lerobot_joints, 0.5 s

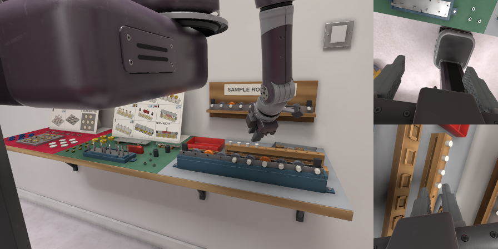R joints 21 39 66 64 -55 -37 -84, 512 -243 117, 63 28 -72, 60 41 69, 22. L joints 13 9 21 126 0 25 -14, 331 253 310, 0 0 -100, 0 -100 0, 94. Torso joints 865. Base. Camera -197 -317 326, 88 40 -24, 41 -91 -4
{"right_j1.pos": 20.7, "right_j2.pos": 38.7, "right_j3.pos": 66.3, "right_j4.pos": 63.7, "right_j5.pos": -54.8, "right_j6.pos": -36.7, "right_j7.pos": -84.1, "right_grip.pos": 23, "left_j1.pos": 13.5, "left_j2.pos": 8.9, "left_j3.pos": 20.6, "left_j4.pos": 125.8, "left_j5.pos": 0.2, "left_j6.pos": 24.6, "left_j7.pos": -13.7, "left_grip.pos": 100, "t1.pos": 864.8, "forward.pos": 0.0, "left.pos": 0.0, "turn_left.pos": 0.0}

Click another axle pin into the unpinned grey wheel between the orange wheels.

{"right_j1.pos": 22.1, "right_j2.pos": 56.0, "right_j3.pos": 58.0, "right_j4.pos": 40.6, "right_j5.pos": -81.4, "right_j6.pos": -39.9, "right_j7.pos": -119.5, "right_grip.pos": 23, "left_j1.pos": 13.5, "left_j2.pos": 8.9, "left_j3.pos": 20.6, "left_j4.pos": 125.8, "left_j5.pos": 0.1, "left_j6.pos": 24.6, "left_j7.pos": -13.6, "left_grip.pos": 100, "t1.pos": 864.8, "forward.pos": 0.1, "left.pos": 0.0, "turn_left.pos": 0.0}
